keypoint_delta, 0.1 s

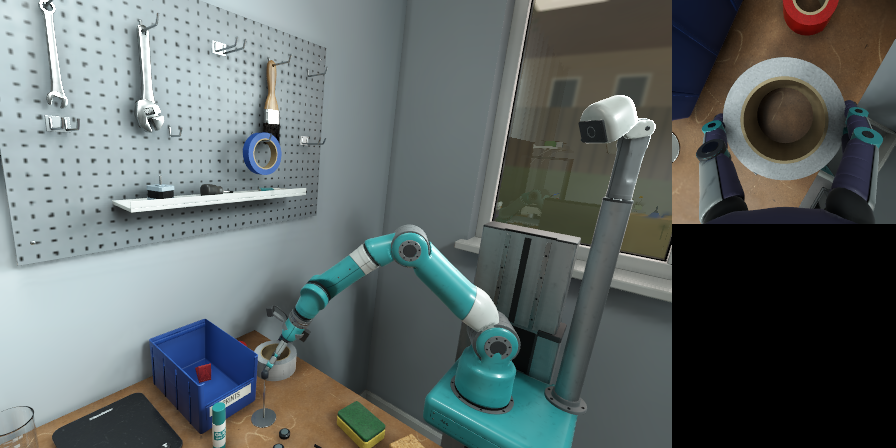R -125 581 843, -46 88 8, 17 0 98, 106, tips 0 -64 121, 10 63 122, -10 63 122. Camera 623, 2 23 97, 100 -7 0

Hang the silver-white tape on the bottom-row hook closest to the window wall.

R500500500502500509498500491t500512504i500490503m500491503
